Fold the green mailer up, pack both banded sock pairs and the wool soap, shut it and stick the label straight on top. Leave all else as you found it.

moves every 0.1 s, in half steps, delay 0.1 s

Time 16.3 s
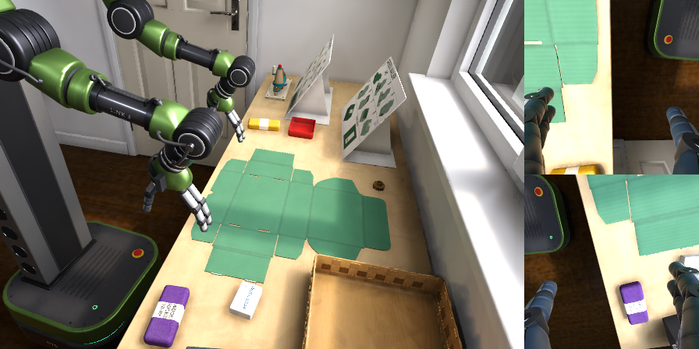C536 R460636394500600500595500469126t500425646i512574647m488574647e397549405 L473649510500600500405500530126t500575645i512426647m488426647e410562517

R498498500 L498498500
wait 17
R496500501501498498500t500501500i500499500m500499500 L498498499500502498500t500499500i500501500m500501500
R496506501504492491500t500509500i500491500m500491500 L498500490493510496500t500491500i500509500m500509500
R496514501510480481500t500512500i500488500m500488500 L497500480485520491500t500488500i500512500m500512500
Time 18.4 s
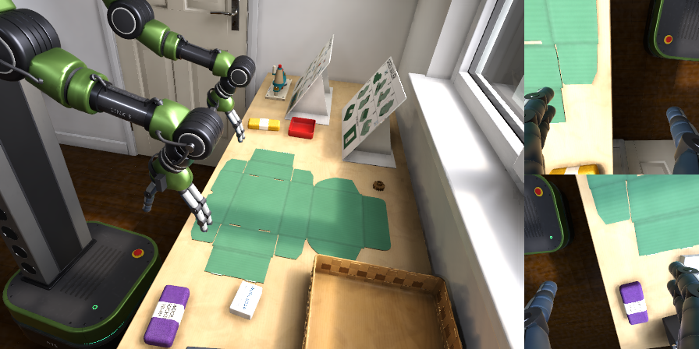C536 R460636394501600500595500470126t500426646i512573647m488573647e396550405 L474649510500600500405500531126t500574646i512427647m488427647e410562517

R492522502515464469500t500511499i500489499m500489499 L493500465475538484500t500489500i500511500m500511500
R487526505519450460500t500510499i500490499m500490499 L491496455467552477500t500489500i500511500m500511500
R477522508517440454500t500511500i500489500m500489500 L483488449465562474500t500489500i500511500m500511500
R468514510515434453500t500512500i500488500m500488500 L479480448465568474500t500489500i500511500m500511500
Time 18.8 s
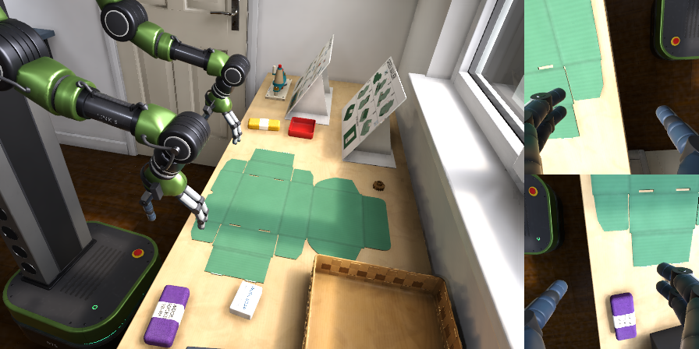C536 R460639395514599509598487487102t500439645i512559647m488559647e388556406 L473649504507599487413512547103t500561646i512440647m488440647e403565517

R455504511511430454500t500512500i500488499m500488499 L471474452468572473500t500489500i500511500m500511500
R445494512507428455500t500512495i500488494m500488494 L466468457472574472500t500489497i500511496m500511496
R435486512502426458500t500512490i500487489m500487489 L460462463476576471500t500489492i500511491m500511491
R426478510497424462500t500513485i500487486m500487486 L455456468480576470500t500488486i500513485m500513485
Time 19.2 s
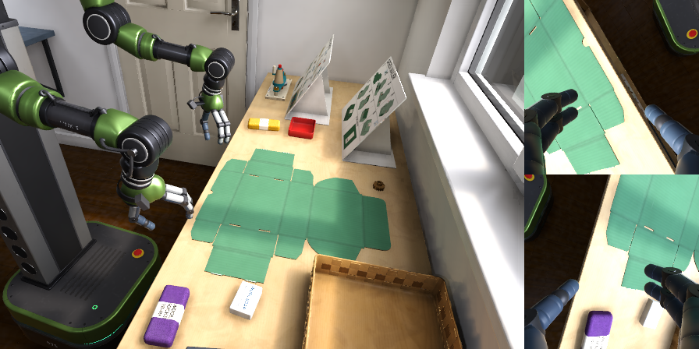C536 R454641397533590527589460524072t500455644i512544645m488544645e369564409 L469645495511592463443536573075t500547645i512455646m488455646e390568519

R416470511491422465500t500512489i500489490m500489490 L450452473484578471500t500488487i500512488m500512488
R407462509486422468500t500502500i500500499m500500499 L447450478488578470500t500493494i500504497m500504497
R401458506482424471500t500508497i500495498m500495498 L445448485493576471500t500495498i500503499m500503499
R402456504479428474500t500502497i500498498m500498498 L445448493497572470500t500499498i500501498m500501498
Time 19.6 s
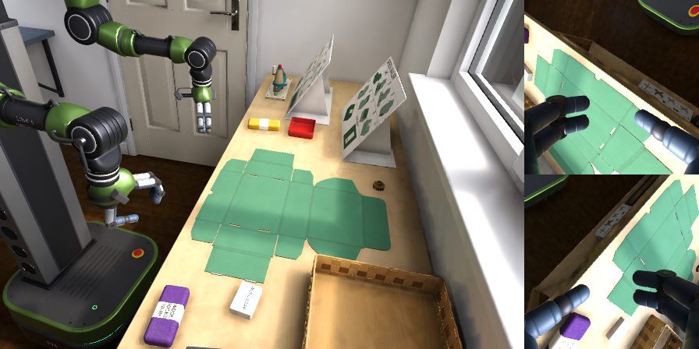C536 R438635399536584541553445564047t500467633i512531633m488531633e343569416 L460636489505586449495551586046t500532632i512469633m488469633e372569523

R414460501479438481500t500501497i500498498m500498498 L454454497500562475500t500498498i500502497m500502497
R434466500483454488500t500502498i500498499m500498499 L465464501501548481500i500502498m500502498
R461480500488472493500t500501500i500499500m500499500 L480478501501528489500
R484490500495488497500t500501500 Lt500499500
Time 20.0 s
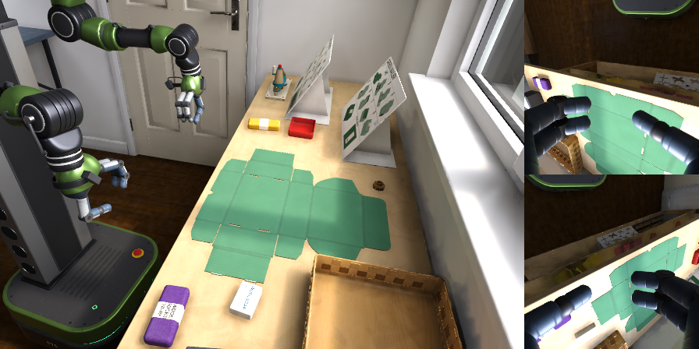C536 R424628399530585543521450584039t500472629i512528631m488528631e330569421 L452628489499585448532550581041t500530630i512471631m488471631e363569525

Rt500499500 L498498500500502498500
Rt500499500i500501500m500501500
hold
hold
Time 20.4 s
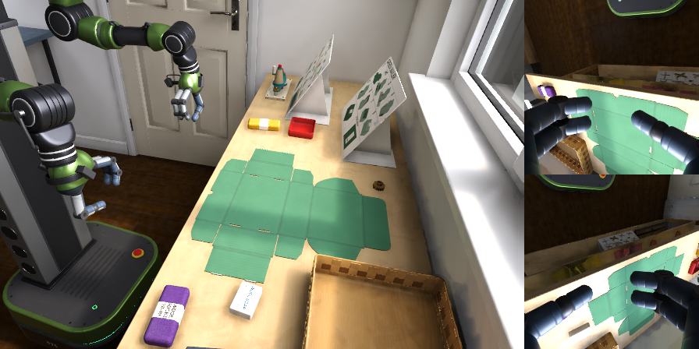C536 R423628399530585543518451585039t500471629i512527631m488527631e329569421 L452628489499585448535549580040t500529630i512472630m488472630e363569525

hold
R496500501 L496498501
R497500503 L496498501
L496498501
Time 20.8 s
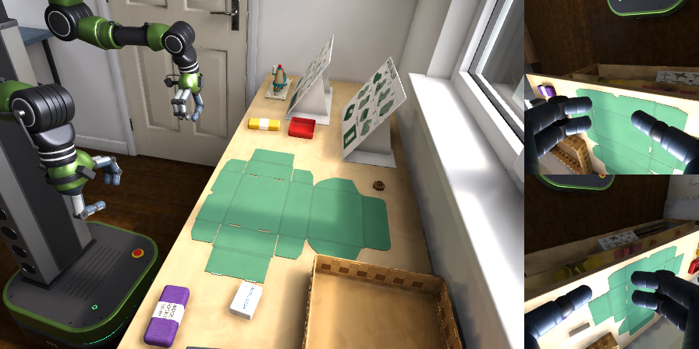C536 R423628399530585543518451585040t500471629i512528631m488528631e329569422 L452628489499585448535549580040t500529630i512472630m488472630e363569525

R496498501
hold
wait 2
B503501501
B512504504
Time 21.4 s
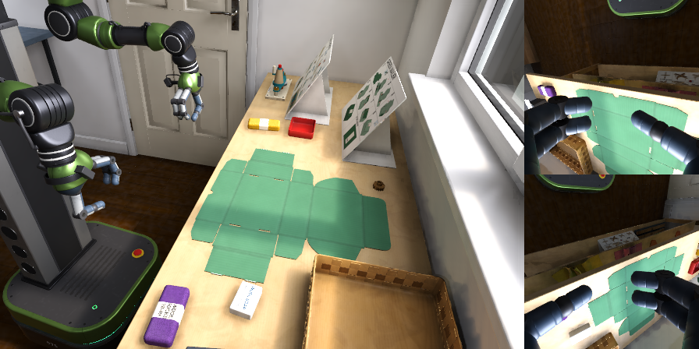C536 R423628399530585543518451585040t500471629i512528631m488528631e329569422 L452628489499585448535549580040t500529630i512472630m488472630e362569525

B525509509
B538514514
B547518517
B553520519
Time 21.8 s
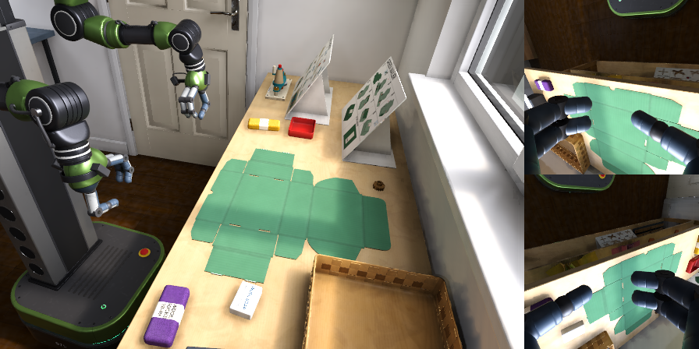C536 R432627401529585544516450585040t500471629i512528631m488528631e340569422 L459627492501585448533549581040t500529630i512472630m488472630e371569526

B554521520
B552519519
B545517516
B535513513
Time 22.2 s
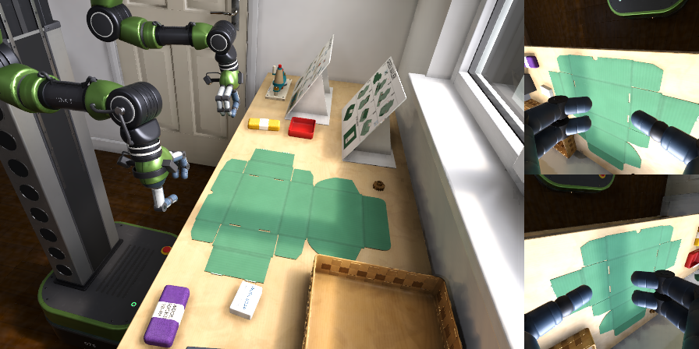C536 R463628409526585545512451586040t500471629i512528631m488528631e367569423 L485628500503585448528549582040t500529630i512472630m488472630e392569529

B522509509
B510503504
hold
hold
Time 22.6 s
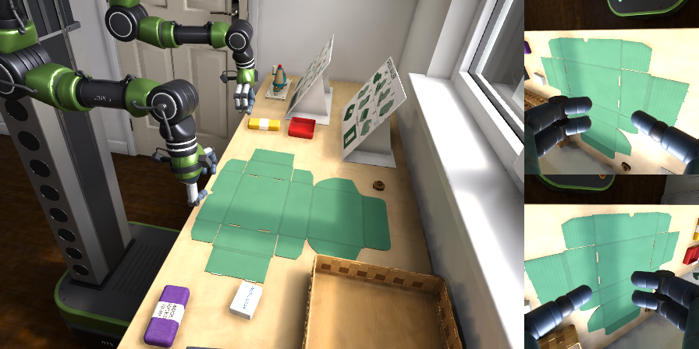C536 R475628413525585546509451587040t500471629i512528631m488528631e379568425 L495628505504585448526550583040t500529630i512472630m488472630e401568531

hold
hold
hold
hold
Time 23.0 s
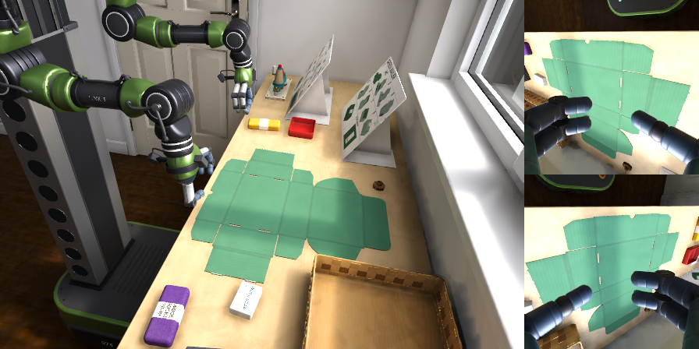C536 R474627412525585546509451586040t500471629i512528631m488528631e379569425 L494627504505585448526549583040t500529630i512472630m488472630e402569531

hold
R496498501
hold
hold
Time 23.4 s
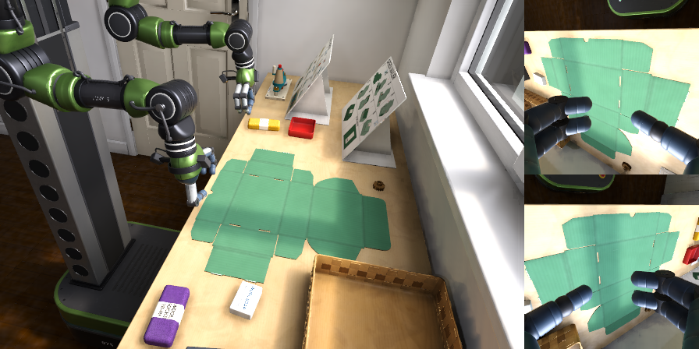C536 R475628412525585546509451587040t500471629i512528631m488528631e379569425 L494628505505585448526549583040t500529630i512472630m488472630e401569531

hold
hold
R498502500 L498504500
R498514500e500514500 L498514500e500514500
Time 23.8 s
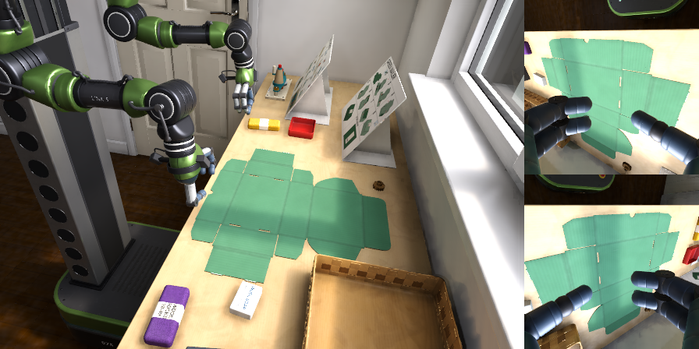C536 R475628412525585546509451586040t500471629i512528631m488528631e379569425 L494628504505585448526549583040t500529630i512472630m488472630e402569531

R496530501e500532500 L496530501e500532500
R496548501e500548500 L496546501e500548500
R498560500e500554500 L498560500e500554500
R500562500e500554500 L500562500e500554500
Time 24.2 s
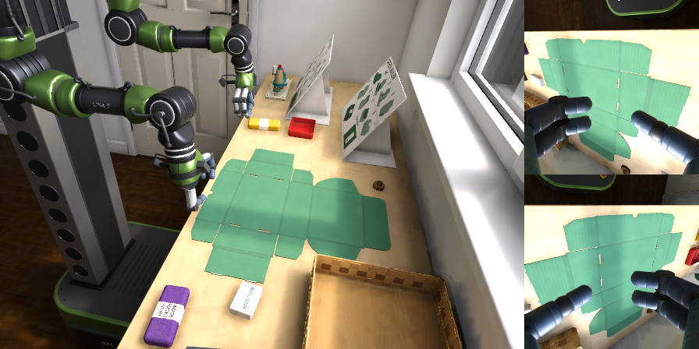C536 R475634412525585546509451586040t500471629i512528631m488528631e379575425 L494633504505585448526549583040t500529630i512472630m488472630e401575531

R500560500e500552500 L500560500e500552500
R498552500e500550500 L498550500e500550500
R498548500e500550500 L498548500e500550500
R498546500e500550500 L498546500e500550500
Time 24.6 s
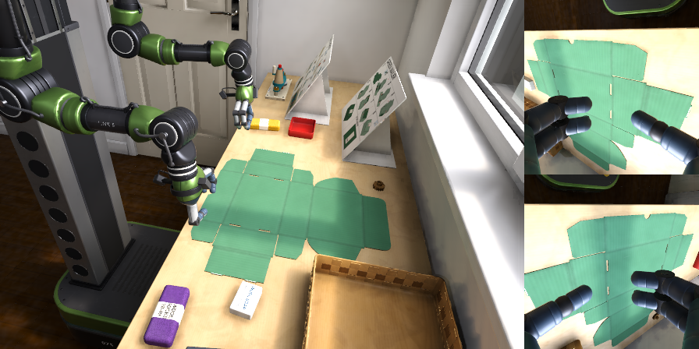C536 R475644412525585546509451586040t500471629i512528631m488528631e379584425 L494644504504585448526549583040t500529630i512472630m488472630e402584531

R498546500e500550500 L498548500e500550500
R498544500e500550500 L498544500e500550500
R498534500e500548500 L498534500e500548500
hold
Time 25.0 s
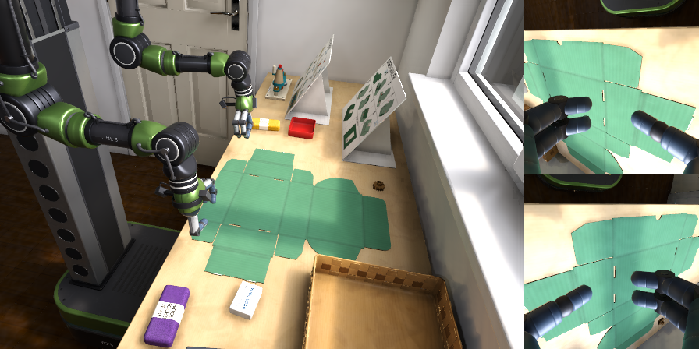C536 R475652412525585546509451586040t500471629i512528631m488528631e379593425 L494652504505585448526549583040t500529630i512472630m488472630e402593531

hold
hold
hold
hold
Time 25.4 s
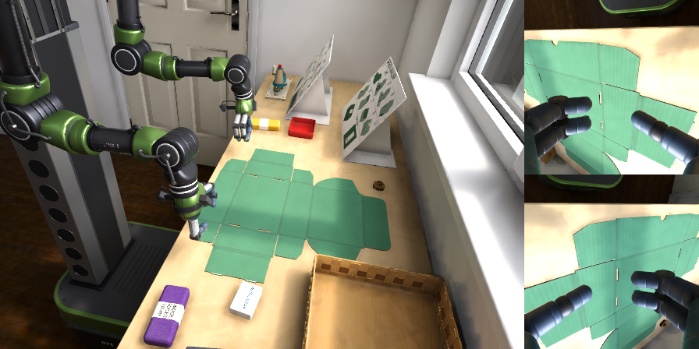C536 R475653412525585546509451587040t500471629i512528631m488528631e379594425 L494653504505585448526549583040t500529630i512472630m488472630e401594531

R500504500 L500506500
R500528500501500506500 L497528494501500506500
R500556500502500514500 L496556488502500514500
R502578498503498518500 L496576484504500518500
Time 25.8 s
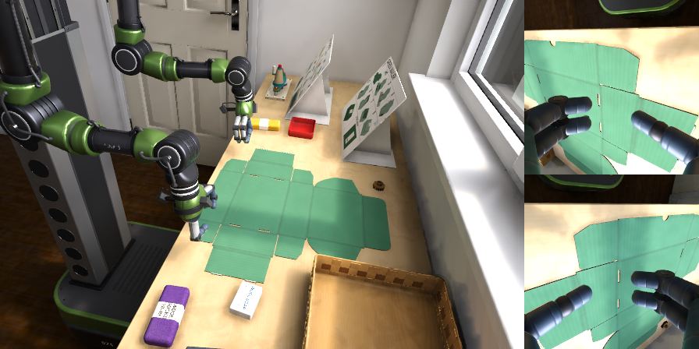C536 R475656412523586546510451586040t500471629i512528631m488528631e380594424 L494656504503586448525550583040t500529630i512472630m488472630e402595531

R504582497503498518500 L497582482504500518500
R502570500502500514500 L496570486504500512500
R501552504 L496552488
R497530505500500502500 L495530495500500502500
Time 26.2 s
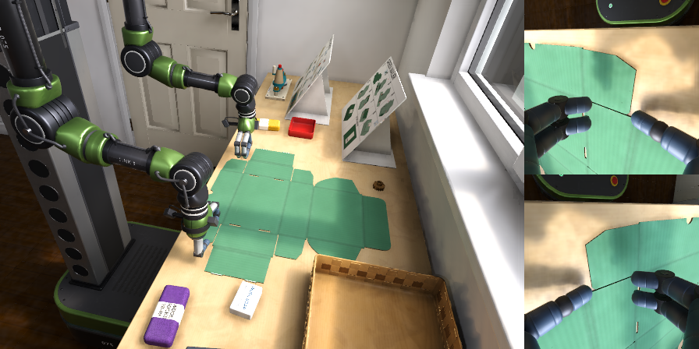C536 R475670412514587548515450585040t500471629i512528631m488528631e387595422 L494670501495587450520550584040t500529630i512472630m488472630e409595530

hold
Rt500497502
Rt500496503 Lt500505502
Rt500495503 Lt500506503
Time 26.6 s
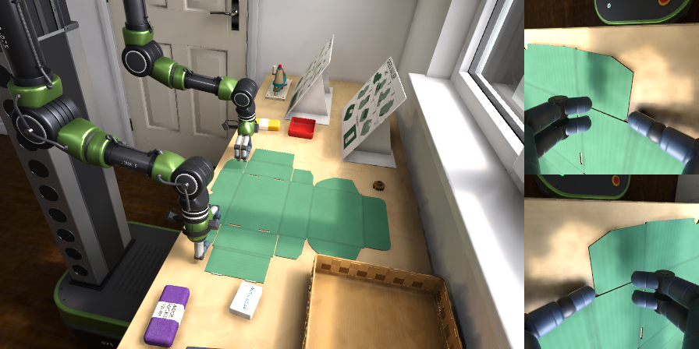C536 R475671412514587547514451586036t500475627i512528631m488528631e389595422 L494671501495587451520549585036t500525627i512472630m488472630e411595530

R497506505t500494504 L495506497t500507504
R497504510t500493504 L493504491
R496502515t500492504 L490504487t500508504
R497504521t500492504 L489504481t500508504
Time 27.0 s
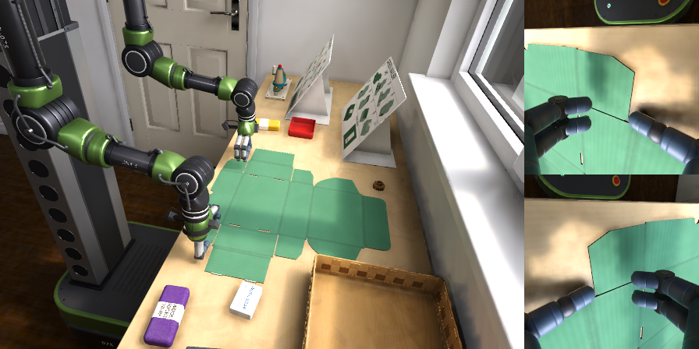C536 R476671413514587547514451586038t500473628i512528631m488528631e389595422 L493671500495587451520549585038t500527628i512472630m488472630e410595530

R499504522t500493504 L491504481t500508504
R499500518t500493504 L492500485t500508505
R498494512 L495494491
R497490508 L495490493
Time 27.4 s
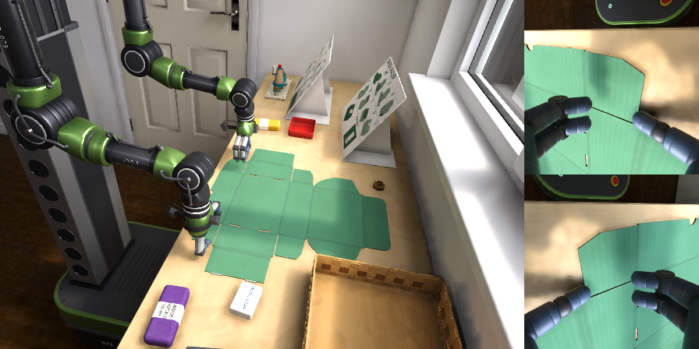C536 R476670415514587547515451586042t500469630i512528631m488528631e388595422 L493670498495587451520549585042t500531629i512472630m488472630e410595530

R497482508 L495482493t500503503
R497470510t500500502 L495472491t500501502
R500458512t500502501 L494458489t500498500
R503450520t500505499 L493450481t500496499
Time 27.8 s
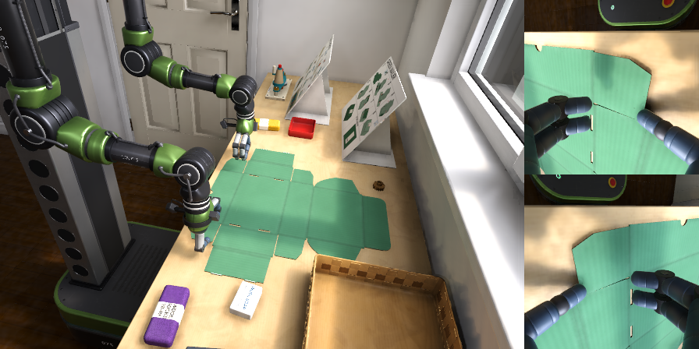C536 R476667416514587547515451586047t500464633i512528631m488528631e387595422 L492667497494587451520549585048t500537633i512472630m488472630e409595531

R504446530t500507498 L492446471t500493498
R506448544t500509497 L490448457498500500500t500491497
R508454555t500511497 L488454445t500488496
R512466569t500511497 L484466432t500487496
